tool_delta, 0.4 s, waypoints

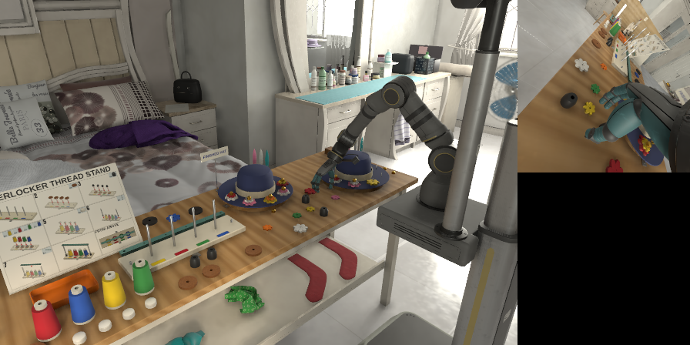R 247 694 1410, 0 100 0, -92 0 -40, 50, tips 13 8 104, 20 71 105, 5 71 105. Base. Camera 784, -1 40 92, 100 2 0

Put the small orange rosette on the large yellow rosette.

R530669501500500490499t500500500i500500500m500500500
